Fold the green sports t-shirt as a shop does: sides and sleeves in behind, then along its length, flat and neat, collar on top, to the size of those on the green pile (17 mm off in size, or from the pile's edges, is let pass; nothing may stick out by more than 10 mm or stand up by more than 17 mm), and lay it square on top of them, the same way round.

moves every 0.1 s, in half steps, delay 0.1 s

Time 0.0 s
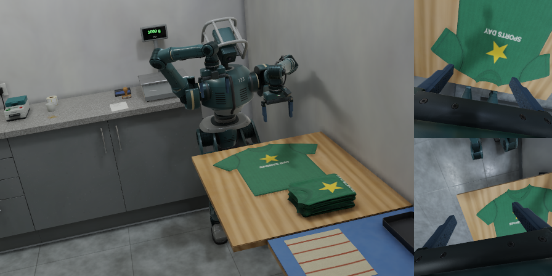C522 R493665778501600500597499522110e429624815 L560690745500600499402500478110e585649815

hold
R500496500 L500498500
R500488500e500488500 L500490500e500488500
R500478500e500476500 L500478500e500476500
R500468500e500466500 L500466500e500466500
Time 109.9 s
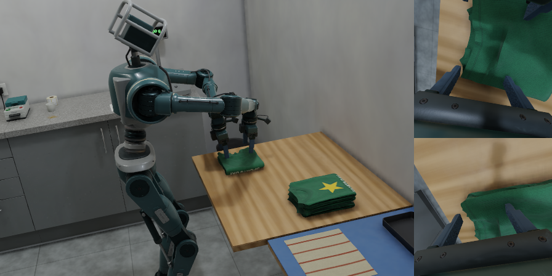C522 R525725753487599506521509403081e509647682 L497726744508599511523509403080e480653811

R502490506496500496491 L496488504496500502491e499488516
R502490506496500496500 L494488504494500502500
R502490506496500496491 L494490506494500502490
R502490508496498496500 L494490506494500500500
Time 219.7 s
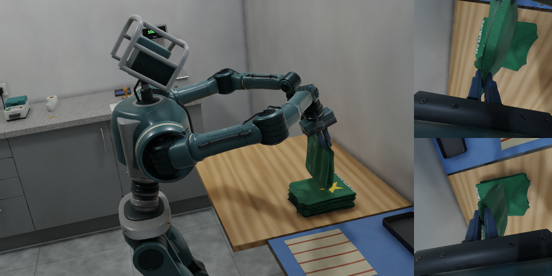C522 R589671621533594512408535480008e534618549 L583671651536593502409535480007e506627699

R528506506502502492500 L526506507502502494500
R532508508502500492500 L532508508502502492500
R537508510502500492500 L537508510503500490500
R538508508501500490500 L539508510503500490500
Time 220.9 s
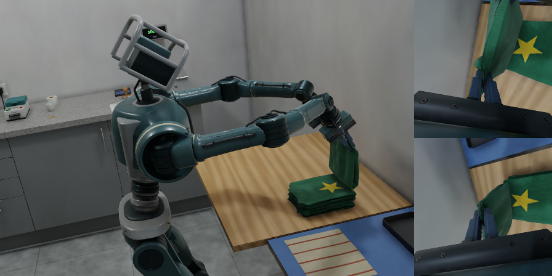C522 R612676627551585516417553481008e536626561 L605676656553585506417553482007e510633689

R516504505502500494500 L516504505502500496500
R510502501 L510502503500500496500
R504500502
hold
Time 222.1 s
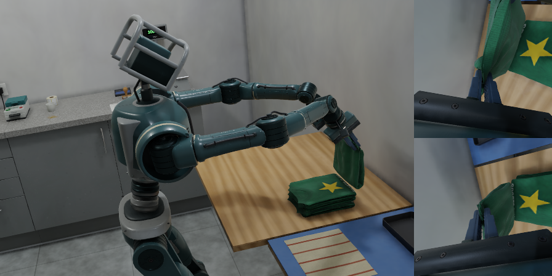C522 R615677628553583517419556481008e536627563 L608677657555583507419556482007e510634687

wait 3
R500502498502500498500 L500502500
R498504498 L500504498502500498500
R498508496 L498506496
R496508494500502498500 L496508496500500498500
R494510494 L494512496
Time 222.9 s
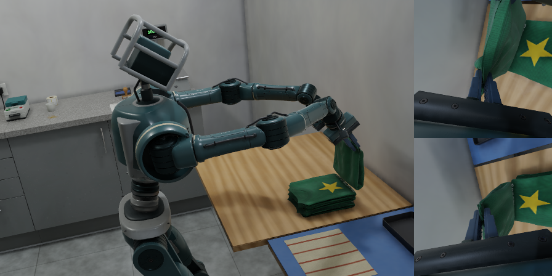C522 R615678627554583518419556482008e536627562 L608678657556583508419556482007e510634688

R492512496 L492512494500502498500
R492514496 L492512494e499498512
R492512496502500498500 L492512496
R490512495 L490512497
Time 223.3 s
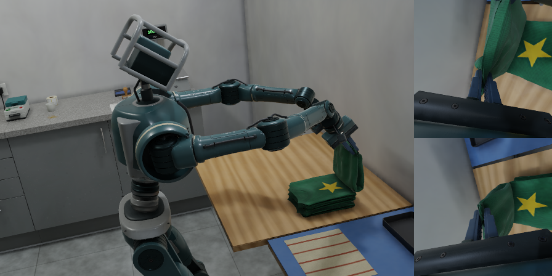C522 R613681626554582517420557482008e536627559 L607681656557582507420557482007e510635690

R486514495 L486514497
R482514497 L482514497
R480514497 L480516497
R480516495 L478516497
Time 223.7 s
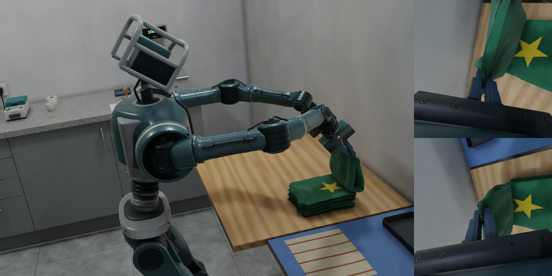C522 R610684625555582518420557483008e536628556 L604684655557582507420557482007e509636693

R478516495 L478516495
R476518495 L476518495
R474518495 L476520495
R476518495e499496490 L476520495
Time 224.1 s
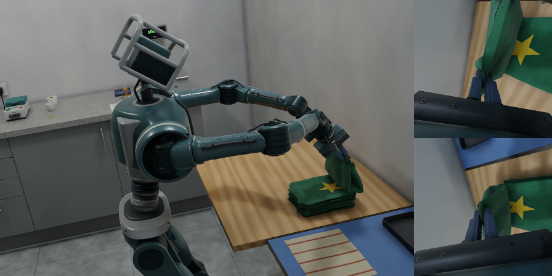C522 R605687624555582518420557483008e536628552 L599687654557582507420557482007e508637697

R478518495500502500500 L476518495
R478518495 L478518495
R476520495 L478520495
R476522495 L476522495502502500500
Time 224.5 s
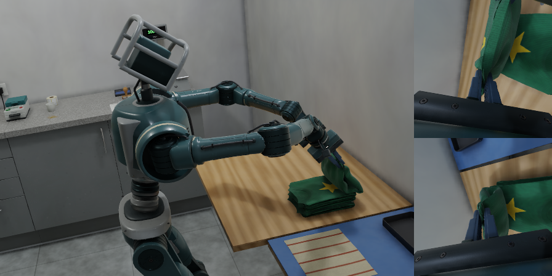C522 R600691623555582517420557483008e535628550 L593691653557582507420557482007e506639700

R476522495 L476522495
R476522495500500502500 L478522495500502502500e496502508
R476522495 L478522495
R478522495500502502500 L478520495500500502500
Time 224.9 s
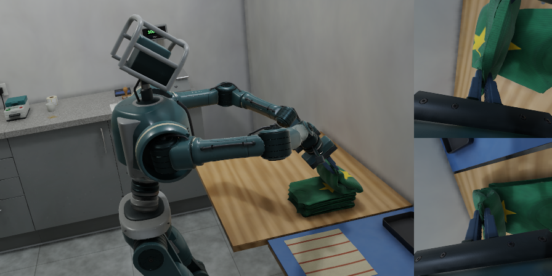C522 R594696622554582517419557483008e535629547 L588697652556582507419557483007e505641702

R478524495500502502500 L478522495500500502500
R480522495500500502500 L480522495500500502500
R482520495500500502500 L480522495
R482520497500500504500 L482522497500500502500
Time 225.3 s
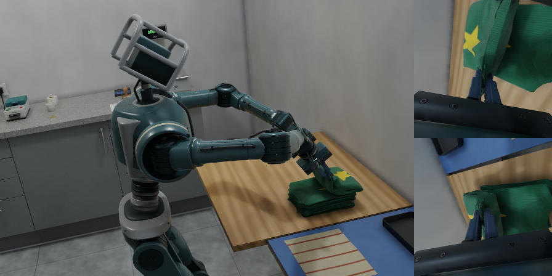C522 R590701621553583517419555483008e535631546 L584701651555583507418555483007e504643704

R482522497 L484522497498500504500
R484524497498500504500 L484522499498500504500
R484524497498502504500e500524496 L484524497500502504500e498506502
R484522497500502504500e500524496 L484524497500502504500
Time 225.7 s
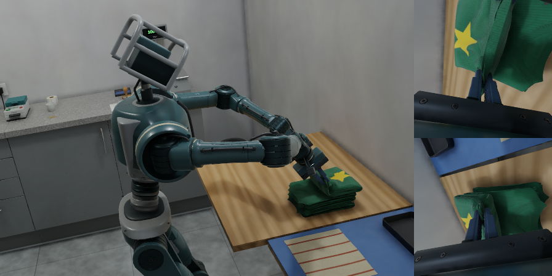C522 R585707620550585516417553483008e535635545 L579707650553585506417553482007e504645705

R486522497500500504500e500518496 L484522495498500504500e498506502
R488518497500500504500 L486518497498500504500e498510500
R490516499500500504500 L490516499500500504500e498506500
R492514498 L492514500500500504500
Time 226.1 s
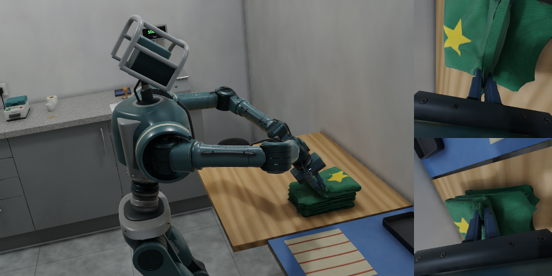C522 R583711620548586516415550483008e535638544 L576711649550586505415550482007e503647705

R494510500498500502500 L496508498
hold
hold
hold
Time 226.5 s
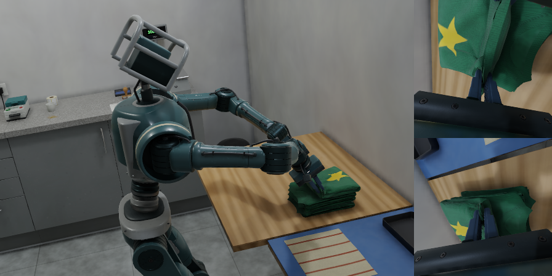C522 R581713620547587515415549482008e535639544 L575713649549587505415549482007e503647705

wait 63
R498502498 L498502500
R498504498500502502500 L496504500500502502500
R496508498 L494508498
R492510498500502504500 L494510498500502504500
R490512497500502504500 L492512498498502504500
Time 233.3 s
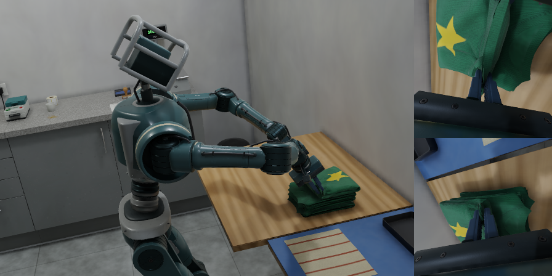C522 R581714619546588515414548483008e535639544 L575713649548587505414548483007e503648705

R490510497498502504500 L492512498498502504500
R490512497498502504500 L492512496500502504500
R492512496498502506500 L492510496500502504500
R494510496 L492510498500502504500
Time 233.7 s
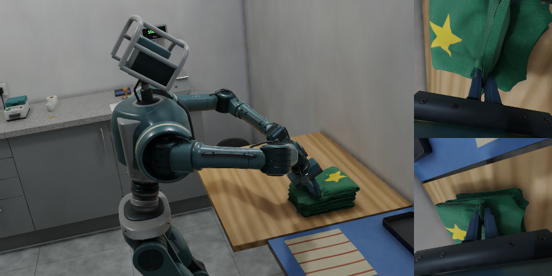C522 R579716619544589514413546483008e535640544 L573716649546589504413546483007e503649705

R494508498 L494508498
L496508498498500504500
hold
hold
